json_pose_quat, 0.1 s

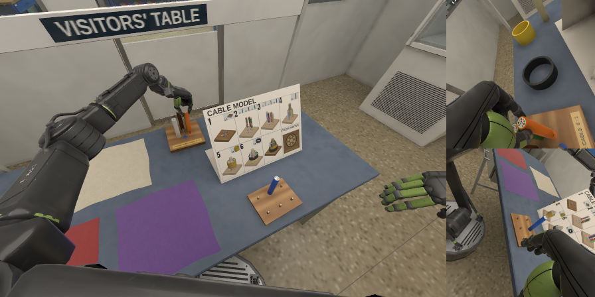R 280 -452 1001, 0 0 -100, 9 100 0, 96, tips 15 -12 123, 21 106 124, 4 106 125, -13 107 122, -28 104 102. L 671 223 952, 0 1 -100, -73 69 1, 6, tips 16 -31 124, 16 -61 125, 7 -45 63, -10 -43 56, -22 -42 51. Base. Head 5 50. Camera 99 5 1405, 64 6 -77, 9 -100 0
{"right": {"position": [0.280, -0.452, 1.001], "rotation": [0.001, -0.046, -0.999, -0.002], "gripper": 0.096, "thumb": [0.015, -0.012, 0.123], "index": [0.021, 0.106, 0.124], "middle": [0.004, 0.106, 0.125], "ring": [-0.013, 0.107, 0.122], "little": [-0.028, 0.104, 0.102]}, "left": {"position": [0.671, 0.223, 0.952], "rotation": [0.001, 0.396, -0.918, -0.003], "gripper": 0.006, "thumb": [0.016, -0.031, 0.124], "index": [0.016, -0.061, 0.125], "middle": [0.007, -0.045, 0.063], "ring": [-0.010, -0.043, 0.056], "little": [-0.022, -0.042, 0.051]}, "base": [0.000, 0.000, 0.000], "head": [0.087, 0.872]}

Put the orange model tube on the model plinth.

{"right": {"rotation": [0.000, -0.046, -0.999, -0.001]}, "left": {"position": [0.672, 0.223, 0.947], "gripper": 0.000, "thumb": [0.017, -0.047, 0.119], "index": [0.019, -0.045, 0.120], "little": [-0.021, -0.041, 0.052]}, "head": [0.086, 0.872]}
